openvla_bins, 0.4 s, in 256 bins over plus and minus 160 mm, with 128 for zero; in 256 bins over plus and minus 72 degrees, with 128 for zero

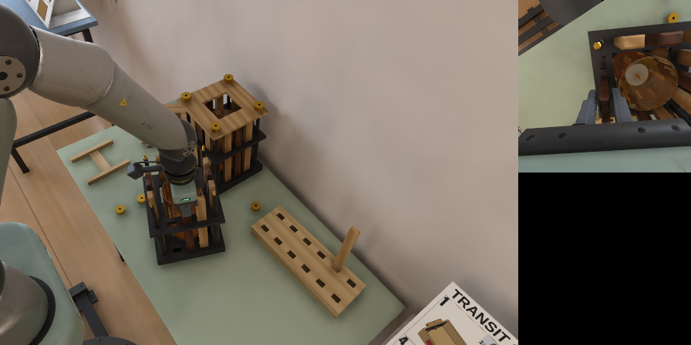R -168 77 899, -7 62 78, -27 -76 59, 22. Base. Camera 985, 6 -62 -78

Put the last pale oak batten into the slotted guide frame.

139 101 92 128 130 130 70 128 128 128
